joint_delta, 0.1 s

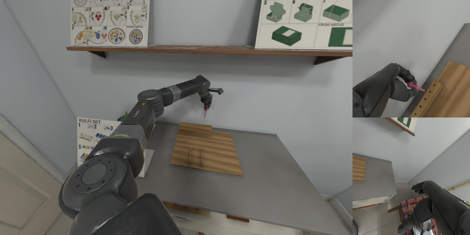R joints 126 49 -63 103 96 -116 55, 352 -234 587, 0 1 -100, 100 0 0, 96, tips 15 -12 123, 21 106 124, 4 106 125, -13 107 122, -28 104 102. L joints 88 49 -84 54 71 -59 26, 648 471 243, 0 0 -100, -96 -30 0, 6, tips 14 -36 125, 24 -56 126, 6 -58 125, -10 -41 64, -21 -40 58. Torso joints 388. Base. Head 50 35. Camera 49 68 657, 52 63 -58, 77 -64 0

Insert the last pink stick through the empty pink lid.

L527579513578497454508494t501496499i499503499m500501500r500500500l500500500 B500500500
